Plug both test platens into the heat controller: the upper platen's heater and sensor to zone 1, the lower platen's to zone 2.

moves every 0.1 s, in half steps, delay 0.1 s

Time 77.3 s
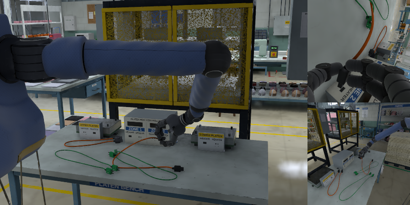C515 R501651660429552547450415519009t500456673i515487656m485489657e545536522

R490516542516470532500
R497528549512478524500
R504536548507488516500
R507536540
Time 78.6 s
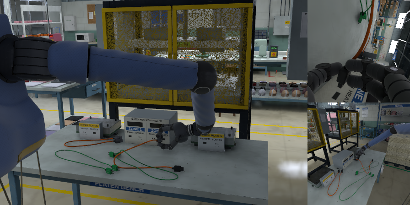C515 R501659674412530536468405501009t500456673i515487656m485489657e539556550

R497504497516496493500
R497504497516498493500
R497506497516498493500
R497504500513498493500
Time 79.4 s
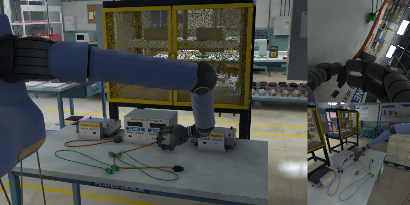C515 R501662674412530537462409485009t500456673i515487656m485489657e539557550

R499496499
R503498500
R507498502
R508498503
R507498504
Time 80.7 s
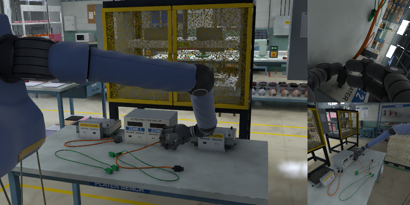C515 R505662678412530537462409485009t500456673i515487656m485489657e538559554

R501496510
R503496511
R504496513
R501496513
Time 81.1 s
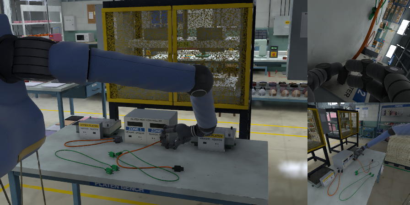C515 R506662680412530537462409485009t500456673i515486656m485489656e537560555

R501494516
R501494516
R501496513i500502502m500498503
Ri500503503m500496502
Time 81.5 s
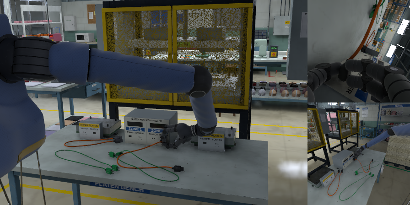C515 R507662682412530537462408486009t500456673i515486656m485489656e536561557

R500494508i500504505m500494501
Ri500504505m500491499
Ri500504505m500490497
Ri500504505m500489494
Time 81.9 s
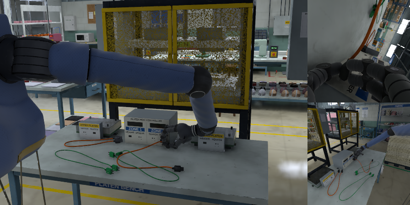C515 R507662682412530537463408486010t500457673i515488658m485491661e536561557

hold
R498494513
R500494517503500497500
R499494520503502497500
R501496521i500499498m500497494
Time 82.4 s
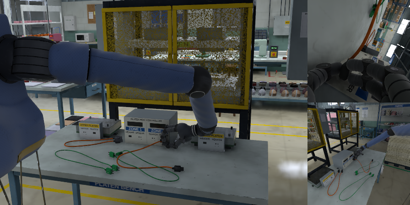C515 R507662682412530537463408486010t500457673i515488659m485490662e536561558

R501494518504504499500
R502494520504504499500i500498497m500495494
Ri500496497m500491491
R504490518i500493497m500487489
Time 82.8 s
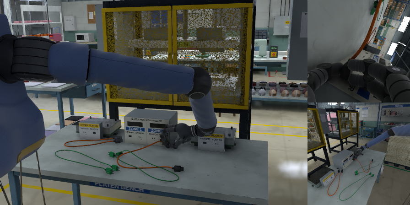C515 R507663683413530540462408488010t500459673i515490658m485493660e536562557

Ri500491497
hold
R504492516
R498496504504500499500
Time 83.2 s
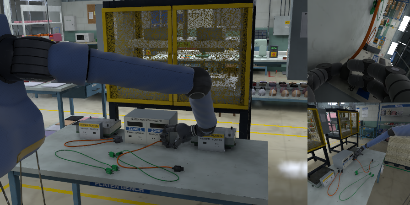C515 R507663683413530540462408488010t500458673i515489658m485491659e536562557

R496498496503500500500
R497498494
Ri500501500m500496499
Ri500502501m500494499
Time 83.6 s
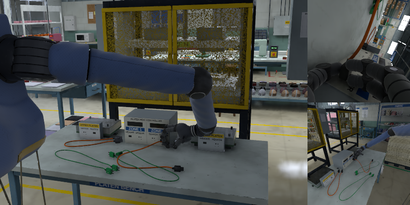C515 R507663683413530540463408488009t500457673i515487657m485490658e536562556

Ri500503501m500492498
Rm500490497
R494498497m500489495
Ri500500499m500488493
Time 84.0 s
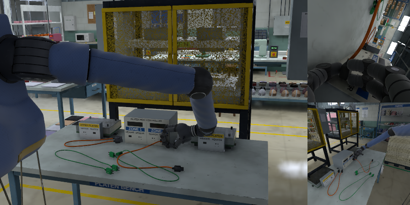C515 R507662683413530540463408487010t500457673i515489658m485490660e537562556

R496500496497500500500
hold
hold
Rt500477505i500527520m500524517
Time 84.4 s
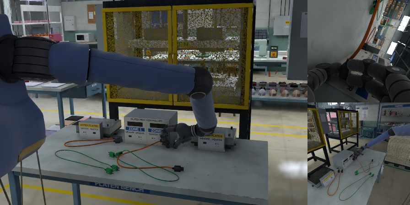C515 R507662683413530540463408487011t500456673i515489657m485489660e537562555

R496500498t500482506i500521518m500518515
Rt500495505i500515512m500515511
Rt500507501i500512501m500516502
hold
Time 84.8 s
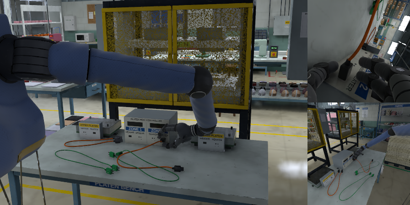C515 R507662683414530540462408488037t500447679i515509674m485506674e537561555

Rt500507499
Rt500506498
Rt500499499i500518505m500519505
R507490485t500500497i500526504m500526504
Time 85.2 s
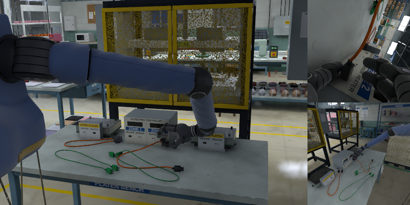C515 R507663683413530540463408488039t500456679i515518674m485518674e536562556

R522486471t500490498i500531503m500531503
R532464456i500522501e512480472
R528436446t500492500m500512500e520454457
R521424444499504496500t500497500e524436436
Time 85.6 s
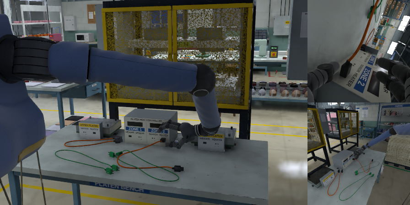C515 R512658676414530540462408488079t500448677i515549678m485549678e538559551

R511428445495512489500e525434416
R504434446491516484500e521440403
R503450448486524477500e514452387
R503470453480536467500e509458381
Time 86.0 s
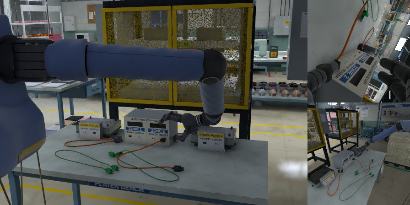C515 R515645666421539547454411496083t500446677i515552678m485552678e544544533

R501486455473542462500
R498492458470542462500
R498494460467544465500
R500496462467544468500
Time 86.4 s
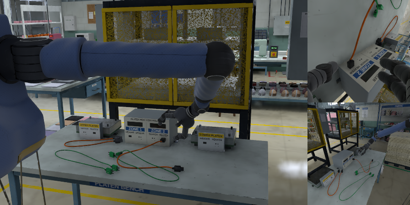C515 R516643657451566557437428529083t500446677i515552678m485552678e545536509

R500496462464544471500
R500496465460544472500
R499496467458546473500
R499498467458546476500e503470579
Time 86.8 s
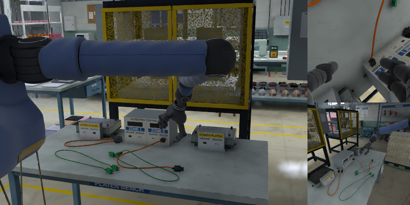C515 R518644648484586548440453565083t500446677i515552678m485552678e544533504

R499498467455544479500
R502498470455544482500
R502500470452546485500e491456641
R502500468449546487500e482450652
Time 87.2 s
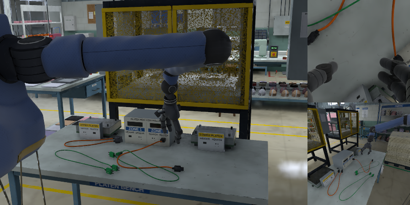C515 R520644641507597522461483591083t500446677i515552678m485552678e545527521

R502496470449546490500e475456651
R502500470449546493500e466458650
R504508466449546499500e455450653
R507516463449548501500e449454644
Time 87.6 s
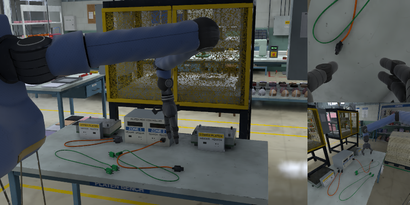C515 R521645633514598484492517598083t500446677i515552678m485552678e540518549

R510540458458540502500e459492613
R510570452470528501500e478536570
R508580454484514501500e490546539
R504564466e498538516
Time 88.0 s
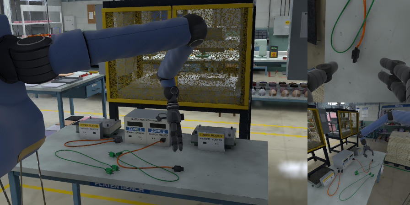C515 R523653625506591459514540590083t500446677i515552678m485552678e533515570

R499536484500502500500
R496512493
R496498498500500500500
hold
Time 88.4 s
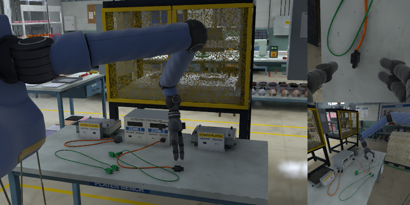C515 R524663620505590456516543589083t500446677i515552678m485552678e533520571

Ri500496500m500497500
Ri500485501m500486501
Ri500482498m500482498
Ri500481497m500481497
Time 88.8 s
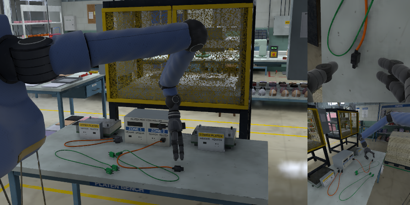C515 R524663620505590456516543589080t500446677i515548679m485548678e533520571

R497496500i500481496m500481496
Ri500482495m500482495
Ri500482494m500482494
Ri500483493m500483493
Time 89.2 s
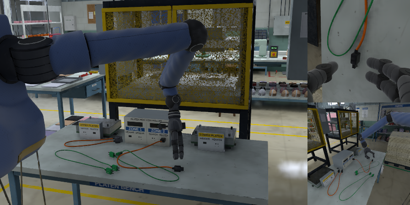C515 R524663620505590456516543589053t500446677i515522674m485522674e533520571

Ri500483492m500483492
Ri500484492m500484492
Ri500486493m500486493
Ri500487494m500487494
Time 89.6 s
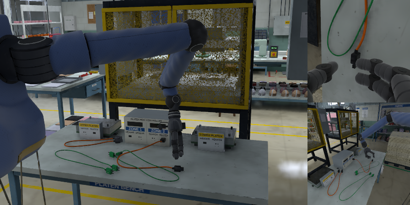C515 R524663620505590456516543589033t500446677i515502665m485502664e533520571

Ri500488494m500488494
hold
R494512497
R489532494
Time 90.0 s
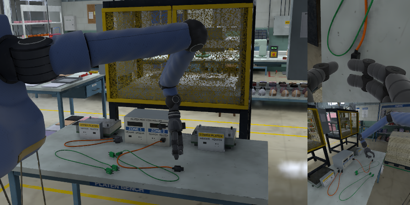C515 R524663620505590456516543589020t500446677i515489658m485489658e533520571

R487544493500502500500
R490542495
R493538496
R494530497
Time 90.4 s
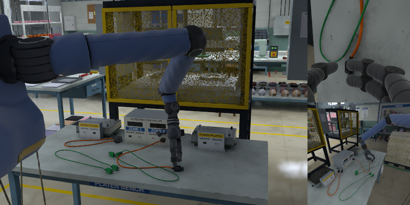C515 R523671619504589456517543589020t500446677i515488658m485488658e533525573

R494522497e495512513
R496516496e498508507
R496510493
hold
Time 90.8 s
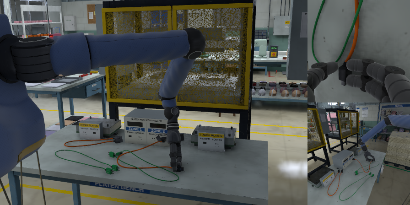C515 R522677619504590456517543589020t500446677i515488658m485488658e532527575

hold
Rt500498500i500501501
Rt500504499
Rt500507499i500502502
Rt500508499
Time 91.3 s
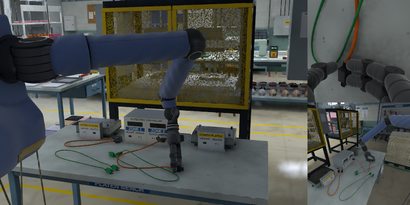C515 R522678618504590456517543589019t500446676i515487657m485488658e532528575

Rt500507499i500502502
Rt500505498
hold
Rt500502498i500502502m500499500
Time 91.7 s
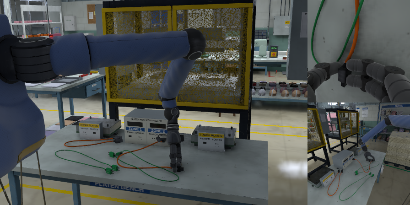C515 R522678618504590456517543589012t500454675i515488658m485488658e532528575

Rt500503498m500498500
Rm500497500
Rt500504498i500502501m500496499
Rm500496498
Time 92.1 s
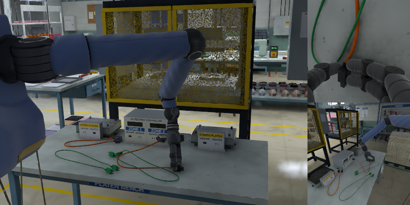C515 R522678618504590456517543589012t500454673i515488658m485489658e532528575

hold
Rt500500499i500500499m500500499
Rt500514498m500500497
Rt500519498m500499496
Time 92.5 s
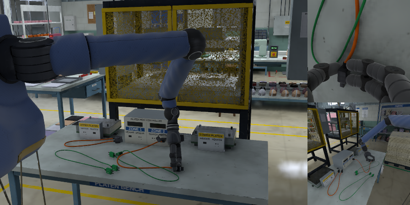C515 R522678618504590456517543589012t500453672i515488658m485488659e532528575

Ri500500501m500498495
R497498500i500500502m500495495
Ri500498501m500490494
Ri500497500m500489495
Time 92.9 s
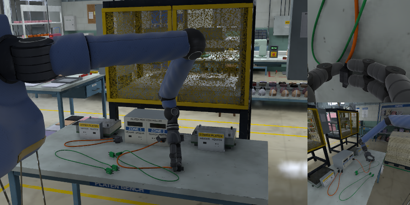C515 R522677618504590456517543589010t500458673i515489658m485492658e532528575

Ri500496499m500490497
Ri500499498m500495499
Ri500499497m500493497
Ri500499498m500491495
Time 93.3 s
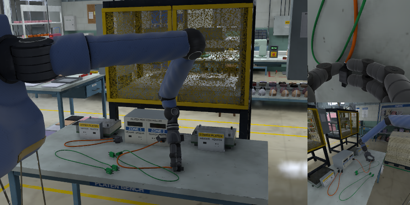C515 R522677619504590456517543589010t500457674i515488659m485491660e532528575

Rm500488493
Ri500497499m500488491
Ri500496498m500487489
R497488497
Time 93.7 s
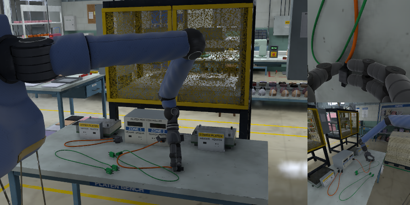C515 R522677618504590456517543589010t500457674i515489658m485490660e532528575

R497468497
R499442499i500499499m500496497
R499424499m500494495
R501418501510494499500m500492493e511454462
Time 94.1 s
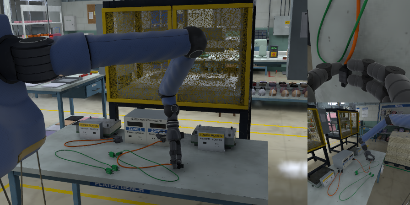C515 R522674618504590456517543589010t500457674i515489658m485490660e533525572

R508422509520482498500m500488490e520454434
R517440515531472498500m500487488e529466403
R522466518540466501500
R525482520544462503500
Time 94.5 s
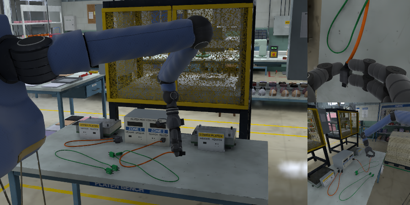C515 R524657620509595470507530595010t500458674i515491659m485492660e538516558

R526490522547460505500
R526492525548460507500
R526494522548460510500
R526494522548460515500
